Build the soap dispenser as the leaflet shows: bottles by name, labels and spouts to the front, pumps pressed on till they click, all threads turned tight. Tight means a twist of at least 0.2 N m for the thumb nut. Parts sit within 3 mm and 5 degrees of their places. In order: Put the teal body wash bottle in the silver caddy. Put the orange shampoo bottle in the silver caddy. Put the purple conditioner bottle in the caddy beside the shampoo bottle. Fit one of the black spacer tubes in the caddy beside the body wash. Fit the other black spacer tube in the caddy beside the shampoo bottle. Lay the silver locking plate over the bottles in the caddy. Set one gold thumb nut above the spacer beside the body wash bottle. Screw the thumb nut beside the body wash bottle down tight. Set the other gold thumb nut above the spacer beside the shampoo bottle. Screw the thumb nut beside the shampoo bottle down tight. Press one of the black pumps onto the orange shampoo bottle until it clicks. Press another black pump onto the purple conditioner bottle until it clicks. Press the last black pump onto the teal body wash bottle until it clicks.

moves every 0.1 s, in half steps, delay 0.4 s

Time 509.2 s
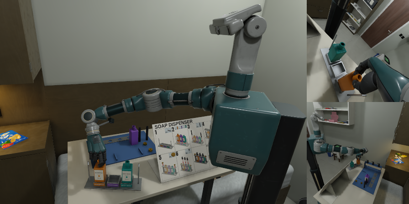C521 R443652443494600497553500415014t515531624i524559625m506562625r490543555l478542551e506582474

Rt500497500i500504500m500503500
hold
Ri500504500m500502500r500499502l500499501
Rr500498504l501498503
Ri500503500r501497505l501498506
Ri500502501r500499506l500500504
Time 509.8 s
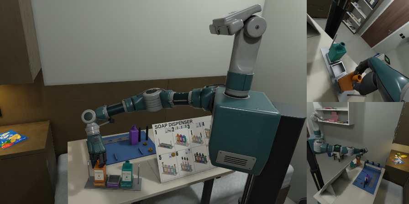C521 R443652443494600497553501415022t515527624i524563625m506566625r490543555l478542551e506582475

Rt500499501r500499503l500500503
Rr500500502l500500502
Rr500500502
R501492499t500497500i500503500m500504501r500500502l500500502
R503468500t500491500i500508500m500509501r500500502l501500501
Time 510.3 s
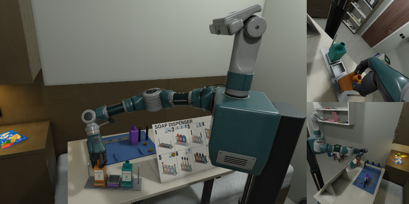C521 R443652443494600497553501415026t515527624i524568625m506567625r490541562l478540556e506582475

R506442506501504499500r500500502l501500501
R516436535501514499500m500505500
R528448566501524499500t500498500l500499501
R536470593500530500500e554478582
R539488601501530499500e558484572
R541496605500532497500e559492565
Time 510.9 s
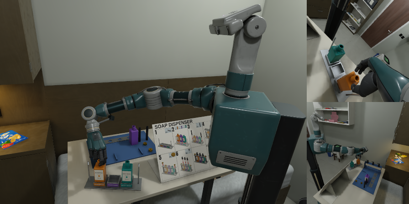C521 R443645444495600498552501414042t515518625i524575626m506576626r490540565l479540559e508577481

R539496604500534497500e562496559
R541496605501536499500e565496557
R541496605501536499500e566496549
R541496605501536499500e565498542
R541496605501536499500e555498536
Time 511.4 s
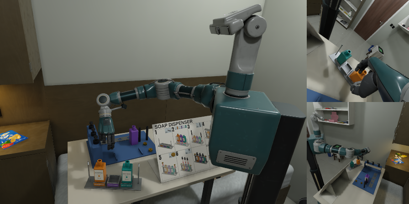C521 R452639469495600499527500404044t515517625i524576626m506576626r490540566l478539560e524573500

R541496605501536499500e554498530
R541496605501536499500e547498526
R541496605500534497500e540502519
R539494604500532497500e533502512
R539496604500530500500e527502509
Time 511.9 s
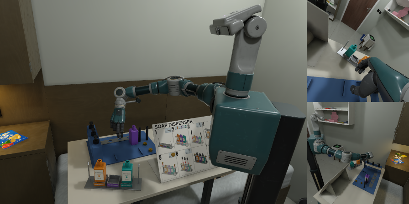C521 R462638497496600501495501400044t515517625i524576626m506576626r490540566l478539560e541572511

R536500598500528500500e513506504
R530518573501522499500e501514499
R519530543501514499500
R509526514501508499500
hold
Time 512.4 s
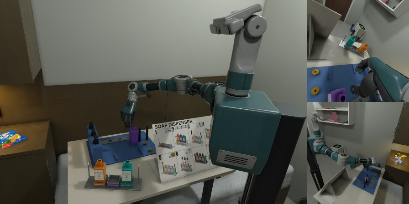C521 R472638525498600501467500406044t515517625i524576626m506576626r490540566l478539560e550572515

R501498496
hold
hold
hold
R501514496500500503500t500505500i500496500m500496500
